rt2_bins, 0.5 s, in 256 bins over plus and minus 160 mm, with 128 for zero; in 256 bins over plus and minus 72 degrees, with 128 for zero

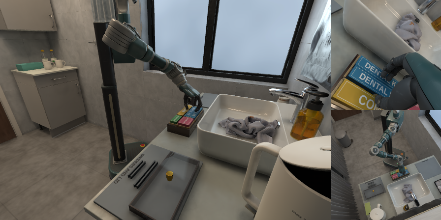R 336 -476 77, 0 -4 -100, 71 -70 3, 37, tips 15 21 124, 24 72 125, 7 73 126, -10 39 63, -22 39 57. Base. Camera -28 -1190 426, 26 87 -42, 96 -28 0

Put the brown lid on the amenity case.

0 117 112 167 118 124 125 158 128 128 128 128 128 128 128 128 128 128 129 130 128 128 129 128 128 128
